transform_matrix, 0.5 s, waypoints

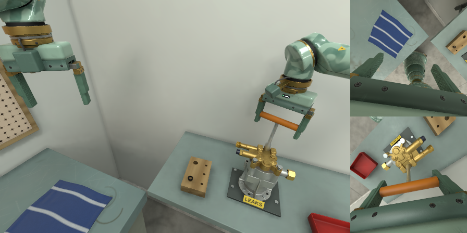R 521 -360 1118, 0 0 -100, 82 57 0, 104. L 516 221 1239, 0 0 -100, 0 -100 0, 110. Base. Camera 150 -10 1410, 84 -9 -54, -11 -99 0
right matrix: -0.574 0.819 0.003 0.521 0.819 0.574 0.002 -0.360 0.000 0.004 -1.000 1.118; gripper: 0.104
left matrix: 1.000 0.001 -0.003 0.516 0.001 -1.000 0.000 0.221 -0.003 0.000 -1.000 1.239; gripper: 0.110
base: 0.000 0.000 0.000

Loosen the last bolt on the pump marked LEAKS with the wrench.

right matrix: -0.317 0.948 -0.007 0.520 0.948 0.317 -0.002 -0.361 0.001 -0.007 -1.000 1.126; gripper: 0.093
left matrix: 1.000 0.001 -0.001 0.516 0.001 -1.000 0.000 0.221 -0.001 0.000 -1.000 1.239
base: 0.000 0.000 0.001
